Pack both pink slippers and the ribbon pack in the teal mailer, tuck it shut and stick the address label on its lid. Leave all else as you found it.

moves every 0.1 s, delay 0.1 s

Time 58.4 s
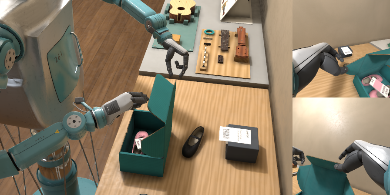C539 R500682471565547560565425487011t515529625i515565626m506543574e393685406 L532701539489573433402502518011t515472624i515435626m506456574e464654627

R518507509 L500514487
R513508509 L499513489
R508507510 L497511490
R506505507t500504500i500496500 L497508492t500498500i500503500
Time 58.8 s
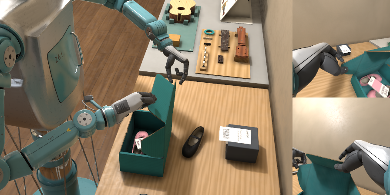C539 R506685475563549561568428487011t515529625i515565626m506543574e402686405 L532706534488573433402500518011t515472624i515435626m506456574e465659624

R504503504t500506500i500494500 L499505495t500496500i501506500
Ri500494500 Lt500496500
Rt500505500i501494500 Lt500496500i501506500
Rt500505500i501494500 Lt500496500i500506500
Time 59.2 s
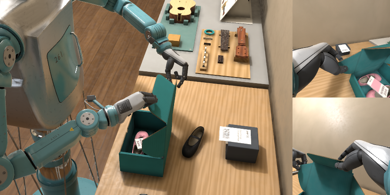C539 R508685477563549561568428487003t515534625i516559626m507543574e404687407 L531708532488573433402500518005t515468624i516440626m506456574e465661622

Rt500505500i501494500 Li500506500
Rt500505500i501494500 Lt500496500i501506499
Rt499505500 Lt499496500i500503499
Rt500503499i501495498 Lt500496500i500500499
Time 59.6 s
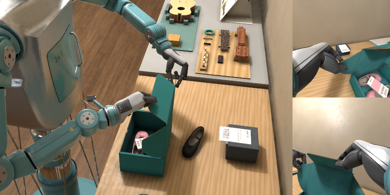C539 R508685477563549561568428487000t516539625i517555626m506543574e404687407 L531708532488573433402500518000t516464624i516446626m506456574e465661622

Rt500507497i501492497m500500498 Lt500496500i500499500
Ri501494498m500500497 Lt500500499
Ri500497499m500500497 Lt500497499i501506499m500500499
Rt501508497m500500497 Lt501493497i502511496m500500497
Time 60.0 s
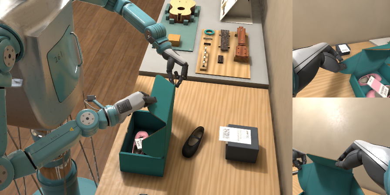C539 R508685477563549561568428487000t515537625i517551625m507543572e404687407 L531708532488573433402500518000t515462624i516445626m506456574e465661622

Rm500500497 Lt501490496i502512495
Ri500498499m500500497 Lt501489496m500500497
L497500500500497500500i501509497m500500497
Rm500500497 L494500501500493500500m500500497
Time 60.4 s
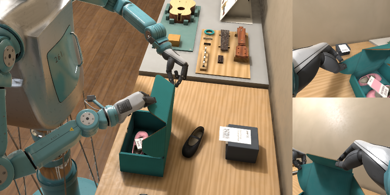C539 R508685477563549561568428487000t515537624i517551625m507543569e404687407 L531708532488573433402500518000t515461623i517448625m506456571e465661622

L490500501500488501500t501490497m500500497
L488500500500484501500i502510496m500500497
L485500499500480500500
L483501497500478500500m500500497e473530489
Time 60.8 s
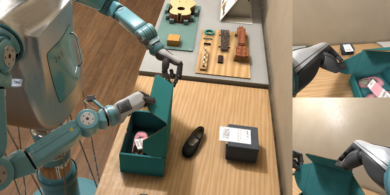C539 R508685477563549561568428487000t515537624i517551625m507543566e404687407 L528708532500573432400499499000t515460623i517447625m506456567e459666622

Rt502509497m500501500 L482500496500478500500e476529485
Rt502511497i501496498m500501499 L482500493500481500500i502511496m500500497
Rt502512497i501495498m500501498 L482500491500483500500
Rt502513496i501493497 L482500489500484500500
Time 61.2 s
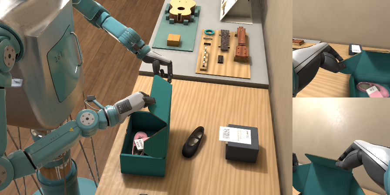C539 R508685477563549561568428487000t515538624i517551625m507544566e404687407 L521708531521573435405500469000t515459623i517446625m506456564e449678617

Rt502514495m500500498 L484500486500487500500t502492497m500499499
Rt503513495i502492496 L485501485500490500500
L488501485500494500500
L490501486500496500500
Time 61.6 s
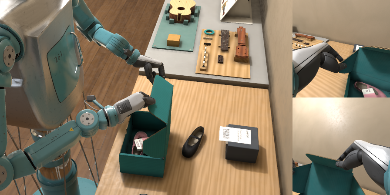C539 R508685476563549561568428487000t515538624i517551625m507544563e404687407 L516708527532573440412500452000t516460624i517446626m506455563e442688607

Rm500501499 L493501488500497500500
L495501490t500493498i501509497
L495501491500499501500t499497499i500503499
L495501490500499501500t499500500i500499500
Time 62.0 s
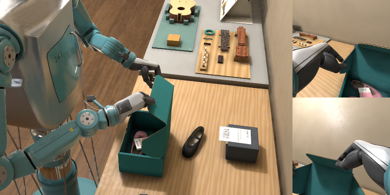C539 R508685476563549561568428487000t516538624i518550625m507545563e404687407 L513708524536573442415500448000t518462624i517446626m506455563e440692601

L493501486500498501500t499501500i500499500
L491501482500497500500t499501500i500499500
L490502480500496500500t499502499i500499499e497509477
L491502479500496501500t499505500i500495499m500500502
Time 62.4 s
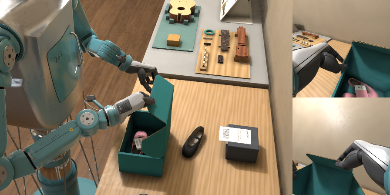C539 R508685477563549561568428487000t516538624i518550625m507545562e404687407 L511708518539573444418500443001t517464624i516441627m506455563e438695594

L494502480500497501500t498512499i500490498m500499504
L495501483500497500500t497516499i499487498m500500505
L497501489i499488498m500501507
Lt499504501i499492499m500502507
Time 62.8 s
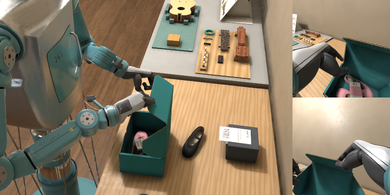C539 R508686477563549561568428487000t516538624i518550625m507545562e404687407 L508708512542573446421500439021t515477624i515428625m506455567e437698584

R501500501t503512496i500495498 L501500505500502500500t500498501m500501505
Rt502509498i499498499 L501500514500504501500t500503501i500492500m500500503
Rt501507498i499499499m500499501 L504501521500506501500t500510500i500487500
Rt501506499 L507501523500507500500t500516500i501481499m500500501e506487535
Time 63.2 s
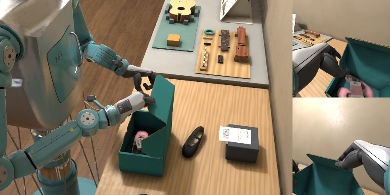C539 R508685477563549561568428487000t516537625i517550625m507545562e404687407 L508708515539573445419499442028t515481625i515420624m506456573e437697587

Rt501502499i501500500m500500501 L511500524500507500500t500518500i501478499
Rt500500499m500501499 L514498523500506500500t500519500i501483500
R499500499t500499500i500501501m500501499 L512493521500505500500t500518499i500493501
R498499498t500499500i499503501 L508488520500504500500t501512498i500498500
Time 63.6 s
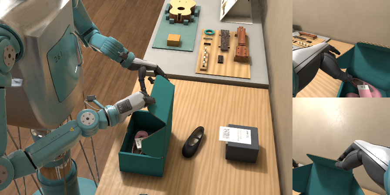C539 R508685477563549561568428487000t516535625i518550625m507545563e404687407 L513708524534573441414499449063t515503625i516394623m506456574e440692601

R493494493t500499500i499504501 L506486520498505502500
R488490487502501501500t500495500i499507501m500499502 L506486519494505505500
R487491484507502505500t500490500i499512500m500498506 L506489516489504510500e509476529
R490494484514503510500t500486499i498519500m500498507 L507493512485502515500e510477525
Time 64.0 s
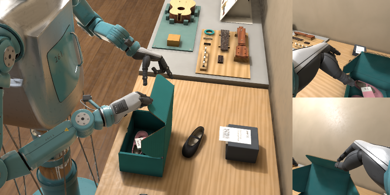C539 R504683473562548561569429485003t516532625i517554626m507545563e401685404 L515702532526571435411492456070t516511623i516397625m506456574e442684612

R495497484519505514500t500483500i499519499m500499507 L509496509483501518500e510479520
R498501482522506517500t500482500i500519499m500500505 L510497508482501519500
R501504481523508520500t500481500i500517499m500500504 L512498507483500520500
R504507480522509522500t500481499i500517499m500500503e504488486 L514499505484500521500
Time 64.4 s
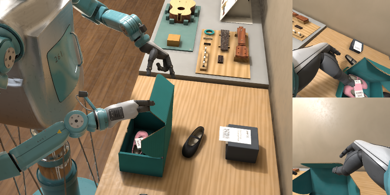C539 R502682466557543570580453463033t515513625i515577626m507543572e397682400 L518700536508557418416460463070t516512623i516397625m506456574e446675621

R507509479520509523500t500483500i500517500 L515500503485499522500
R509511479518509525500t500483498i500517499 L516501502487499522500
R510512479517509526500i500515498 L515502499488499523500
R511514480516508526500 L514503497489499524500
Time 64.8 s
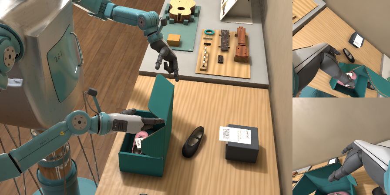C539 R505686458552541575583496444065t515491624i515599625m507543574e400676394 L524699537494539408434429474070t516512623i516397625m506456574e453672621

R512515481515507527500i500504499 L512504494490499524500
R512515483515507528500 L509504492491499524500
R512515484515506528500 L505504490491499524500
R512516486515505528500 L501504489491499524500
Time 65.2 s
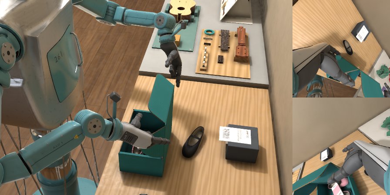C539 R509692450544543579569540440072t515487623i515606624m507543574e409669389 L529700534485521403464408485070t516512623i516397625m506456574e462674614

R511515488516503528500 L497504489491499523500
R510514492518502527500 L495504489491499521500
R508512495519501526500 L494503491493499516500
R505511499520501525500 L495502493495499511500
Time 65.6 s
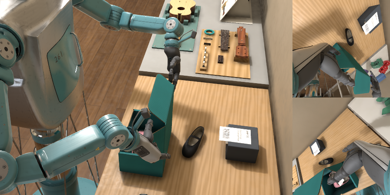C539 R514698446531537587543576452072t515487623i515606624m507543574e419666388 L527700529483503402495400498070t516512623i516397625m506456574e467676607

R502508503521500524500 L497501497498500506500
R500507506523499522500 L499500499499500502500
R498505509523499519500
R496503511521499515500
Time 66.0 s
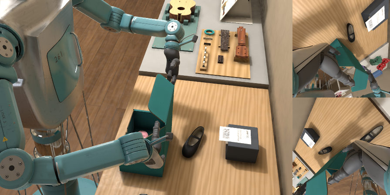C539 R514701447521517596513597480072t515487623i515606624m507543574e427668392 L526701528483498401503400502070t516512623i516397625m506456574e467677605

R496501510517499511500
R497501507512499508500
hold
hold
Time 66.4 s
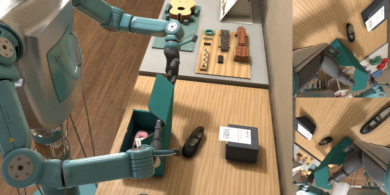C539 R513701451519498598498600502072t515487623i515606624m507543574e431672396 L526700528483498401502400502070t516512623i516397625m506456574e467677605

R499500500500500500500
hold
hold
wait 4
R499500503499501503500 L498500497502499502500
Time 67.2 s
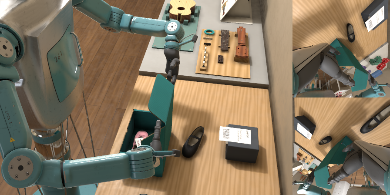C539 R512701451519498598498600503072t515487623i515606624m507543574e431672397 L526701528483498401502400502070t516512623i516396624m506456574e467677605

R498500507499502506500 L496500494504499505500
R497499510498503508500 L494499491505498507500
R497499512497503509500 L493499489505498508500
R497499514497503510500 L493499488506498508500
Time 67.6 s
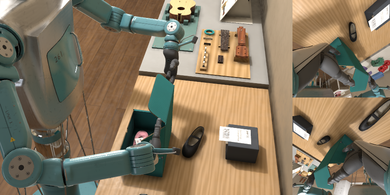C539 R512701454521501598491600501072t515487623i515606624m507543574e431672397 L525701526485502401509400497070t516512623i516396624m506456574e468677604

R497499514497503510500 L493499488507498508500
R498499513497501507500 L494499489506499505500
R499500511497500503500 L495500490504500501500
R500500511497499501500 L496501490503500499500i500498499
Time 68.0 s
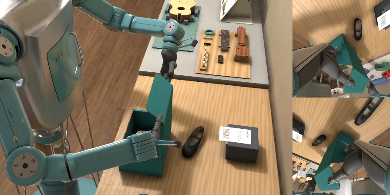C539 R511701459524509597478598497073t515487623i515606623m507543574e433671397 L522700521487509401519402489071t516512623i516395624m506456574e470676602

R501501511496499501500 L496501490503500500500
R501501511496499501500i500499500 L497501490504501500500i500497499
R500502510497499500500 L496501491503502498500
R494504507498497493500i500499500 L492504495500503492500
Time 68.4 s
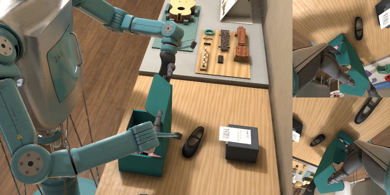C539 R511701463523515596477597491072t515487623i515606624m507543574e436671398 L521701517486514402518403483070t516512623i515396624m506456574e472676601

R488507505498495486500 L486508500497505487500i500498499
R484510504497494483500 L484510503496506484500
R485511504497494483500 L485511502496506483500
R487512503497494483500 L487512502497506483500
